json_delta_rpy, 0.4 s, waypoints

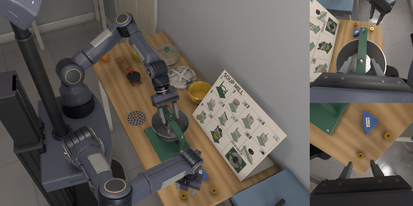R 419 -397 92, 1 0 -100, 78 -62 1, 54. L 443 -112 196, 9 -56 -83, -99 -16 -1, 54. Base. Camera 152 -863 1225, 19 63 -76, 96 -28 0

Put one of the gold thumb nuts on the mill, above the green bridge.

{"right": {"position": {"x": -0.2, "y": 0.5, "z": -24.9}, "rotation": {"roll": -0.1, "pitch": 0.0, "yaw": 0.0}}, "left": {"position": {"x": -6.5, "y": 35.4, "z": 36.7}, "rotation": {"roll": 0.0, "pitch": 0.1, "yaw": 3.8}}, "base": {"forward": 0.0, "left": -0.1, "turn_left": 0.0}}
